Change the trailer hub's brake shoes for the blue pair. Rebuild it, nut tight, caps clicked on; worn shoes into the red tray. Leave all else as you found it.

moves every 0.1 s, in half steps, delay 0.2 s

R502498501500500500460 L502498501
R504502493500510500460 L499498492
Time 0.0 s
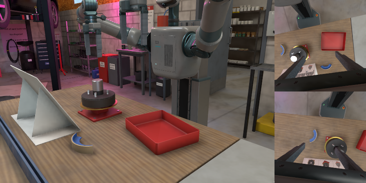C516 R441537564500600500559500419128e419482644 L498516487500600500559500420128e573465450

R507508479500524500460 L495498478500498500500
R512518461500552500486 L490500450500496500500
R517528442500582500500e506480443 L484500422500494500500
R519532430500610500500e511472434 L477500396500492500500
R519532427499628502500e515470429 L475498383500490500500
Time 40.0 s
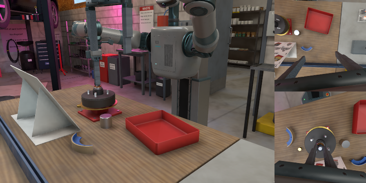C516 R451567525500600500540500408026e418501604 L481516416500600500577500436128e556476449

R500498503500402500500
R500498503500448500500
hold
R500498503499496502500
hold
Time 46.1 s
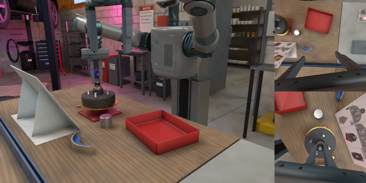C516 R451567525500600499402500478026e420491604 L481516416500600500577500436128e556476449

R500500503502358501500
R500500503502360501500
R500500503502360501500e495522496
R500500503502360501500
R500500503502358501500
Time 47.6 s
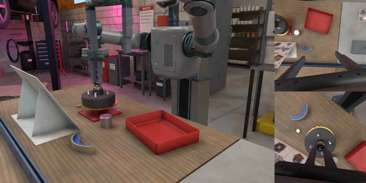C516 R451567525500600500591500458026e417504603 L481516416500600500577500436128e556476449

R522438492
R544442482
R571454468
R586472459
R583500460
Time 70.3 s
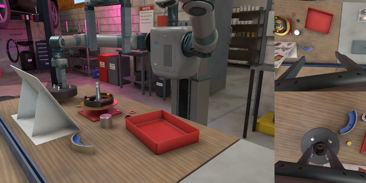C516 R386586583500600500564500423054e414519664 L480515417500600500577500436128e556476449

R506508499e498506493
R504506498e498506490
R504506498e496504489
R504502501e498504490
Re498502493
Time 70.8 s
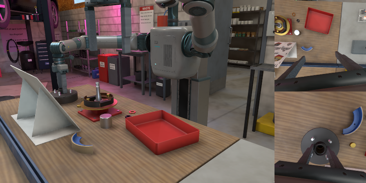C516 R386594583500600500564499423054e414523664 L480516417500600500577500436128e556476449

hold
hold
hold
hold
R504508501500500500512
hold
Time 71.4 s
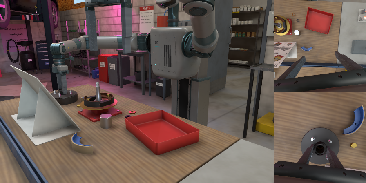C516 R386595583500600500564500423054e414523664 L481516417500600500577500436128e556476449

hold
hold
R502492501
R502474501
R504452498
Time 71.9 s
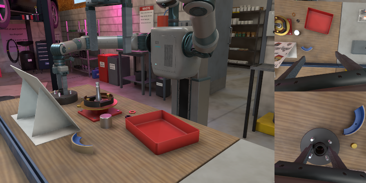C516 R386596583500600500564500423066e414524663 L481516417500600500577500436128e556476449

R508430496e498468490
R522426479e495464478
R541434454
R561456426
R577472408
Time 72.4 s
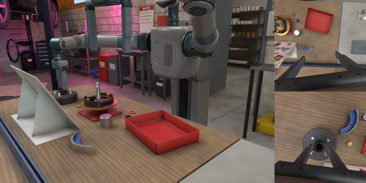C516 R387586582500600500564500423066e414519663 L481515417500600500577500436128e556475449

R584482398
R590488395
R590490395e491490399
R590490395e495488397
R590490395e500486388
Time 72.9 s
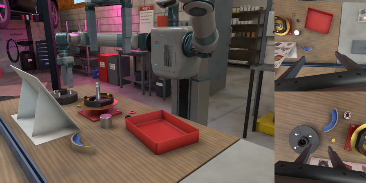C516 R402580563500600500564500423066e411516648 L481516417500600500577500436128e555476449

R590490395
R588490394
R587490395
R586496397498498499500
R583506403
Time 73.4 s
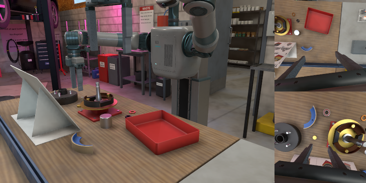C516 R422578540500600500564500423066e412513624 L481516416500600500577500436128e556476449

R573512415
R556512435
R536506460e516498453
R518502481e508498478
hold
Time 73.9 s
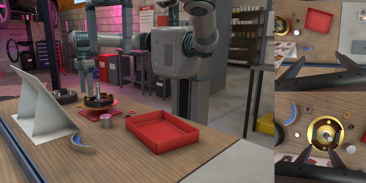C516 R438579519500600500564500423066e416514602 L481516416500600500577500436128e556476449

hold
R500498503
hold
R500498503500500500465
hold
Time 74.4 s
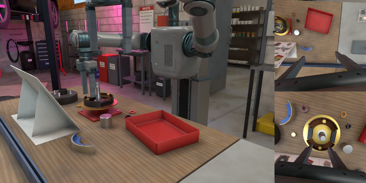C516 R441580517500600500564500423066e417513599 L481516416500600500577500436128e556476449

hold
hold
R500506503
R500520503
R500532503
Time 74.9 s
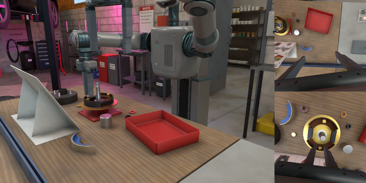C516 R441580517500600500564500423031e417513599 L481516416500600500577500436128e556476449

R500534503
R500524503
hold
R500504503
hold
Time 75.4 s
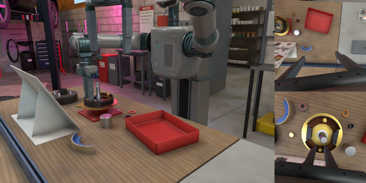C516 R441586517500600500564500423031e417516599 L481516416500600500577500436128e556476449

hold
hold
R502498501500500500469
hold
hold
hold
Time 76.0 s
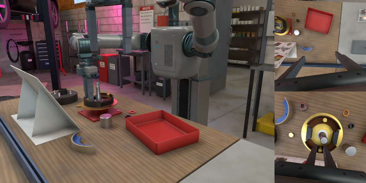C516 R441586517500600500564500423016e417517599 L481516416500600500577500436128e556476449

R500486503
R500464503
R491444511
R472436524499500502500
R447448542
R423462558
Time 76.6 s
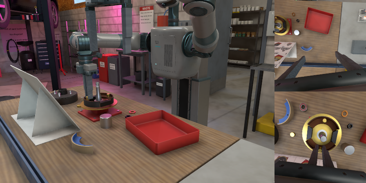C516 R440582517500600500564500423016e417514599 L481516416500600500577500436128e556476449

R411488569
R409516572
R417546566
R426570558
R432590550
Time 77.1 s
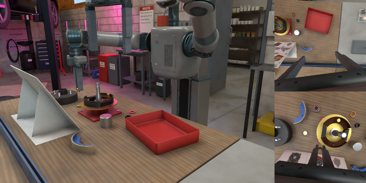C516 R425576528500600499564499424016e413512613 L481516416500600500577500436128e556476449

R439604545e492554540
R448604540e496550530
R459592534
R474570522
R487548513
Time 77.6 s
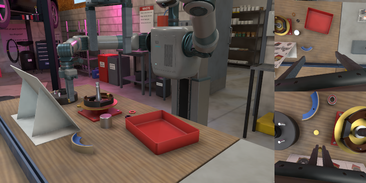C516 R410595539500600500564500424016e411522624 L481516416500600500577500436128e556476449

R496528505
hold
hold
R502500501
hold
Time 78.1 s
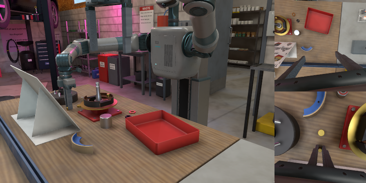C516 R406606542500600500564500423016e411528626 L481516417500600500577500436128e556476449

hold
R502500501500500500515
hold
hold
hold
R502488501
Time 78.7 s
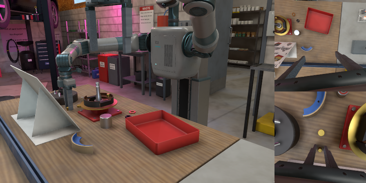C516 R406606541500600500564500423031e411528626 L481516416500600500577500436128e556476449

R502472501
R510446500
R523422498
R542404496
R560394493
R576392490
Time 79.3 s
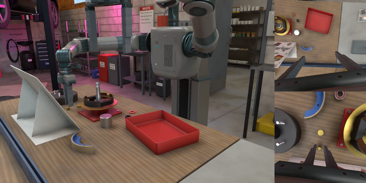C516 R407599541500600500564500423031e411524627 L481516417500600500577500436128e556476449

R584394489
R590398489
R593400489e511438465
R595404488
R595406488
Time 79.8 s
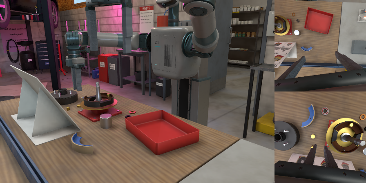C516 R423576539499600499564500423031e412513624 L481516416500600500577500436128e556476449

R595422488
R593446489501502498500
R595476488
R604506487
R594530487
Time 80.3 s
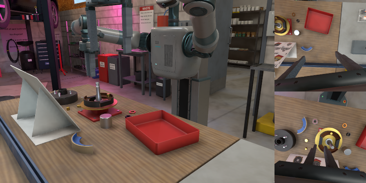C516 R443558536499600500564500423031e415500616 L481516416500600500577500436128e556476449

R572552492
R539574496e497538479
R517600501
R505606504
R502598504
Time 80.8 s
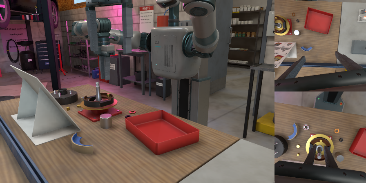C516 R460565533499600500564501423031e417502606 L481516416500600500577500436128e556476449

R500574503
R500550503
R502528501
R500514503
hold
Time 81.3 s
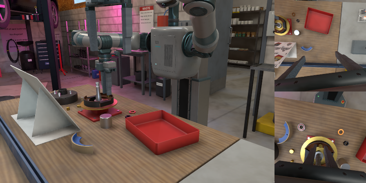C516 R461584534500600500564500423031e415514605 L481516416500600500577500436128e556476449

hold
hold
R502498501500500500469
hold
hold
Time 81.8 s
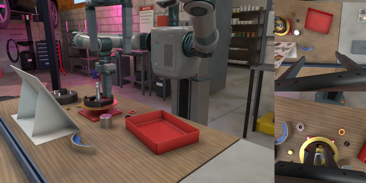C516 R461586534500600500564500423031e415515605 L481516416500600500577500436128e556476449

hold
R502494501
R500474503
R505452504
R521436509
R543442517e506460492
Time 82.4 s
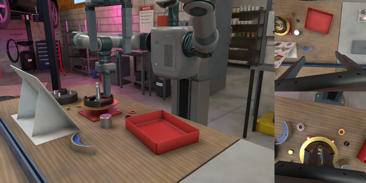C516 R461584534500600500564500423016e415515605 L481516416500600500577500436128e556476449

R566456524e510464482
R578474525e510474475
R576508524
R566540521
R562574523
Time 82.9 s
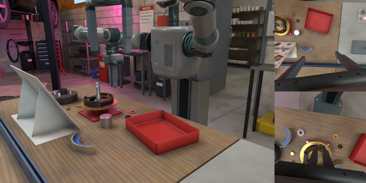C516 R472575537499600500564500423016e417506602 L481516416500600500577500436128e556476449

R562592523498500499500
R560600521
R551598517
R534586512e508564481
R515574507e505554491
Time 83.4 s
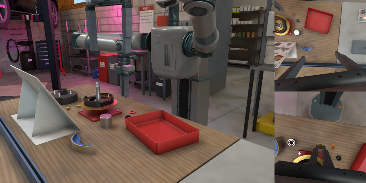C516 R485592541500600500564500423016e419516594 L481516416500600500577500436128e556476449

R505554504e499538502
R500538503
R500520503
hold
hold
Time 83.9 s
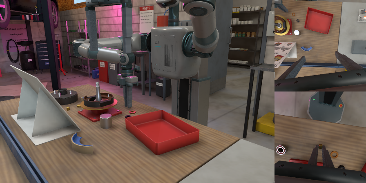C516 R488606542500600500564500423016e420526591 L481516416500600500577500436128e556476449

hold
R502502501500500500534 L500498503500500500460
L500498503500500500460
L502496504500500500460
L502496504500500500460
L501496506498500499471
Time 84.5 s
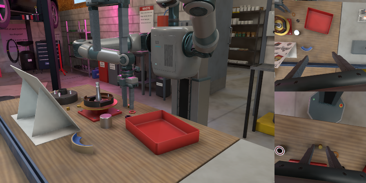C516 R488606542500600500564500423050e420527591 L481516416500600500577500436088e555476449

hold
R500494503 L499500507
R500480503 L496506517500498500500
R499464504 L492516532500494500500
R490448515 L481532557500486500500
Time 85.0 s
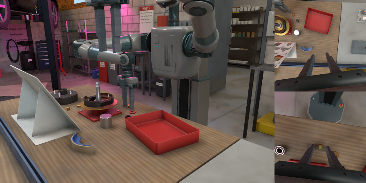C516 R488606542500600500564500423050e420527591 L481516417500600500577500436047e555476449

R476442529 L470548579500480500500
R451446556 L461558597500472500500e494512498
R431456577 L457564608502466501500e487510500
R416462594 L455564611502460501500e481508505
R413466599 L456566612502458501500
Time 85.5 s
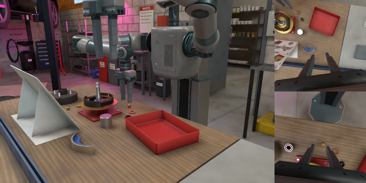C516 R484597546500600500564500423050e418520597 L476524428500600500583499445047e556477448

R411466601 L458566610502454501500
R410468599e488478672 L459568609502452501500
R410468599 L457566608502450501500
R410468599 L457566608502450501500
R411466601 L457566608502448501500e441504527
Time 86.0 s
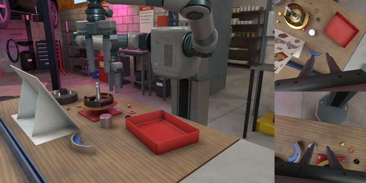C516 R465589566500600499564499423050e411515631 L466538451500600499597500474047e551479449

R411466601 L457566608502448501500
R413466599 L457566608500448500500
R413468599 L460568607500448500500
R414468595e551500623 L459568606502450501500
R419470589 L460568605502452501500e428514547
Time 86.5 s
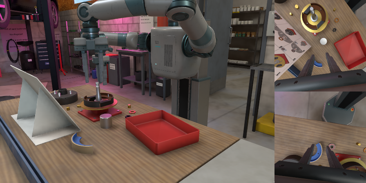C516 R445582588500600499564499423050e416514668 L456553475500600499599500513047e539479455

R436474571 L460566605502456501500e425514552
R455482551 L460566605502458501500
R476488529 L460566605502462501500
L461566600502466501500
L466564588500472503500
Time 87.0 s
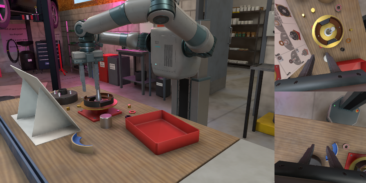C516 R429577605500600499564499423050e426514690 L447568498501600500588499547047e523482465

R503498500 L474562569499480502500
L485562543499488502500
L496562520
L502552504502498501500e485530503
L503538500e490520502
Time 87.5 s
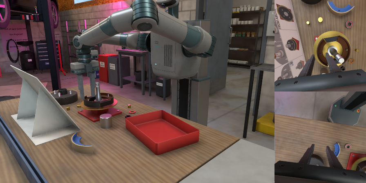C516 R427576607500600500564500423050e427514692 L439583515501600499578500563047e509488476

L503518500e493512502
hold
L503500500
hold
hold
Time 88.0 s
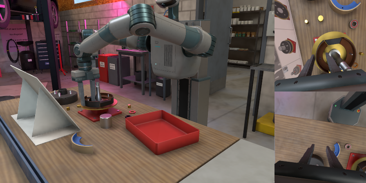C516 R427576607500600500564500423050e427514692 L439591516500600500577500564047e508492476

L503498500
hold
R504498495 L505498497
hold
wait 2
R503496500
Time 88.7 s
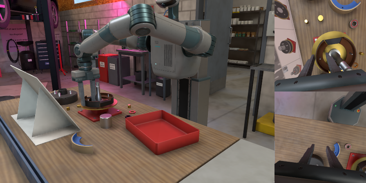C516 R427576607500600500564500423050e426514691 L439591516500600500577500564047e508492476

L503498500
hold
L503488500
L503474500
L503460500
L503450500
L501462498
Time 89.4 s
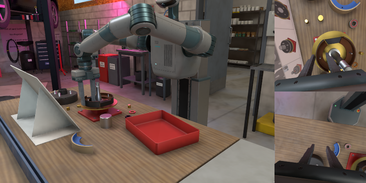C516 R427576606500600500564500423050e426514691 L439589515500600500577500564047e508491476

L498486499
L498516499
L498534499
L501538498
L503532500
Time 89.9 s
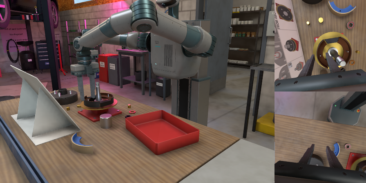C516 R427576606500600500564500423050e426514691 L439584515500600500577500564047e509489476

L503520500
hold
hold
hold
L503498500500500500460
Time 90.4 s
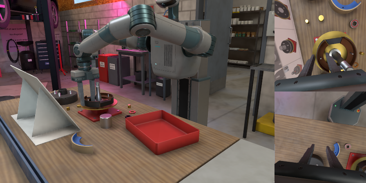C516 R427576606500600500564500423050e426514691 L439591515500600500577500564047e508493476

L503498500500500500460
L503498500500500500460
L503498500499500502490
L503498500499500502490
L503488500500500500490
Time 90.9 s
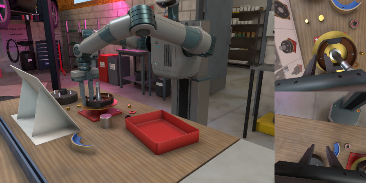C516 R427576606500600500564500423050e426514691 L439591515501600500577500564030e508493476

L503476500
L503448500
L503424500e513460506
L504400501e516448508
L503388500e518446510
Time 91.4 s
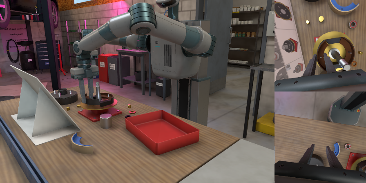C516 R427576606500600500564500423050e426514691 L438586515501600500577500564030e508491476

L503386500e518448510
L504392498e517452511
L517408488500494500500
L537424474500488500500
L565446453500480500500
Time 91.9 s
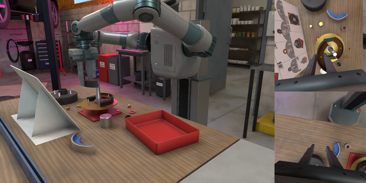C516 R427576606500600500564500423050e426514691 L439563515500600500577500564030e513479477

L591466435500474500500
L605492423500466500500e593476432
L609516419500460500500e596486431
L610536420501454498500e593496434
L608544420501452498500e594502437
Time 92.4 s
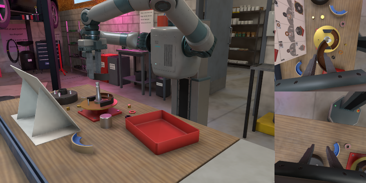C516 R428576606500600500564500423050e426514691 L454555503499600500564501577030e528470468

L609546422501448498500
L608546420500448500500
L609546422500446500500
L609546422500446500500e601536441
L610546420500444497500e605556436
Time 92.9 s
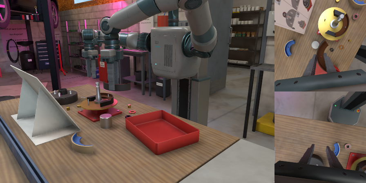C516 R427576606500600500564500423050e426514691 L477565486499600500531500595030e550470454

L609548419500444497500e612576434
L609548419500446500500e621580442
L608548420500450500500e623584452
L609546422500452500500e626584461
L609546422498454499500e622588472
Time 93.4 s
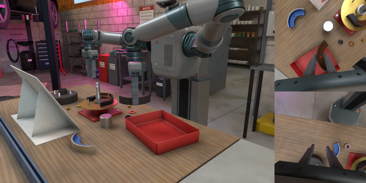C516 R427576606500600500564500423050e426514691 L501576469499600500490500600030e575482441

L606546422498460499500e621580483
L601546425498464499500e614570494
L586536437500474500500e598560501
L567528454500482500500e573552503
L541516472500490500500e544536503
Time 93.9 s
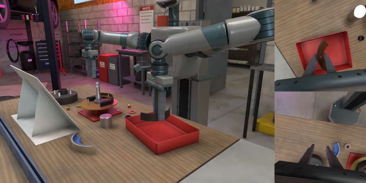C516 R428576606500600500564500423050e426514691 L523586452499600500460500592030e603500435

Le517518501
hold
hold
hold
hold
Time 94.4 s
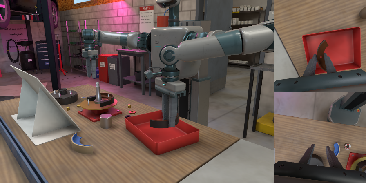C516 R428576606500600500564500423050e426514691 L530590447500600500454500589030e614507436

hold
hold
L500496503
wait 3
L503516500
L503538500
L506564499
L507574498
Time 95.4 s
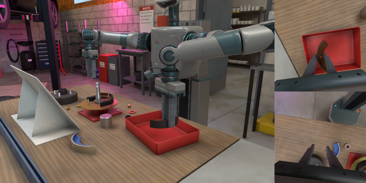C516 R428576606500600500564500423050e426514691 L530591447500600500454500589030e614507436

L506564499
L504544501500500500500
L502522501
hold
hold
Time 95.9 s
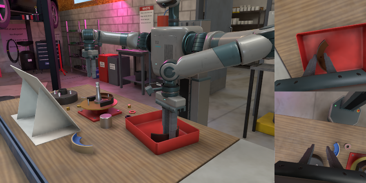C516 R428576606500600500564500423050e426514691 L531604447500600500454500589030e612512435

hold
L502502501498500499517
hold
hold
hold
L502494501
